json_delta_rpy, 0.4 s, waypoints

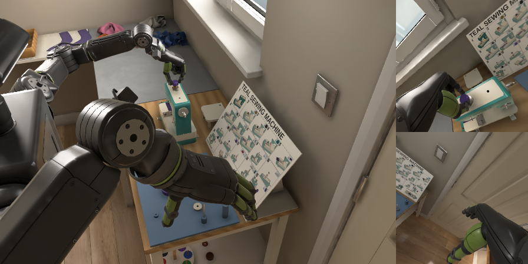R 360 -335 511, 0 0 -100, 100 0 0, 96, tips 15 -12 123, 21 106 124, 4 106 125, -13 107 122, -28 104 102. L 502 470 246, -1 1 -100, -100 -7 1, 9, tips 17 -29 124, 15 -63 125, 7 -44 70, -10 -40 62, -21 -40 56. Base. Camera 261 -632 930, 22 73 -64, 96 -30 -1

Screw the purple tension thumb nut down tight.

{"right": {"position": {"x": 0.1, "y": 0.4, "z": 0.1}}, "left": {"position": {"x": -0.9, "y": -0.7, "z": 1.1}, "rotation": {"roll": -0.3, "pitch": 0.0, "yaw": -35.5}, "grip": 0.00, "thumb": {"thumb_x": -2.2, "thumb_y": -14.8, "thumb_z": -4.6}, "index": {"index_x": 2.5, "index_y": 14.1, "index_z": -4.5}, "middle": {"middle_x": 0.0, "middle_y": 0.0, "middle_z": -3.9}, "ring": {"ring_x": 0.1, "ring_y": -0.5, "ring_z": -4.2}, "little": {"little_x": -0.1, "little_y": -0.6, "little_z": -3.3}}}
